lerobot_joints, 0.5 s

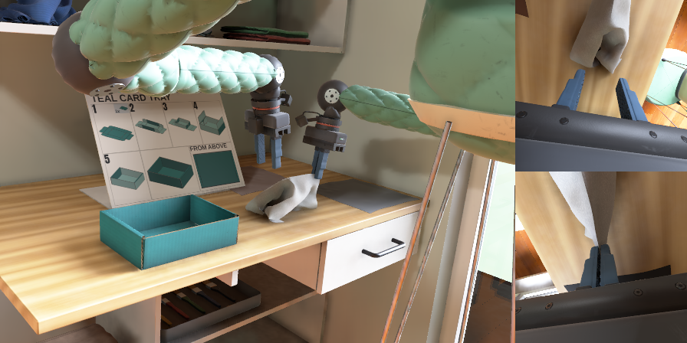R joints 6 48 -16 108 55 -91 -57, 629 -433 890, 3 16 -99, 99 -16 0, 2. L joints 63 7 -88 89 66 -79 -17, 656 -255 944, -3 -15 -99, -99 15 1, 45. Torso joints 885. Base. Camera -83 670 1221, 62 -74 -25, -75 -65 7
{"right_j1.pos": 6.3, "right_j2.pos": 47.8, "right_j3.pos": -15.6, "right_j4.pos": 107.7, "right_j5.pos": 55.2, "right_j6.pos": -91.1, "right_j7.pos": -56.7, "right_grip.pos": 2, "left_j1.pos": 63.1, "left_j2.pos": 6.9, "left_j3.pos": -88.3, "left_j4.pos": 89.2, "left_j5.pos": 65.9, "left_j6.pos": -79.2, "left_j7.pos": -16.8, "left_grip.pos": 41, "t1.pos": 884.8, "forward.pos": 0.0, "left.pos": 0.0, "turn_left.pos": 0.0}

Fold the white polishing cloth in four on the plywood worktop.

{"right_j1.pos": 4.5, "right_j2.pos": 48.7, "right_j3.pos": -15.0, "right_j4.pos": 104.9, "right_j5.pos": 55.6, "right_j6.pos": -88.1, "right_j7.pos": -59.7, "right_grip.pos": 0, "left_j1.pos": 63.1, "left_j2.pos": 6.9, "left_j3.pos": -88.3, "left_j4.pos": 89.2, "left_j5.pos": 65.9, "left_j6.pos": -79.2, "left_j7.pos": -16.8, "left_grip.pos": 41, "t1.pos": 884.8, "forward.pos": 0.0, "left.pos": 0.3, "turn_left.pos": 0.0}
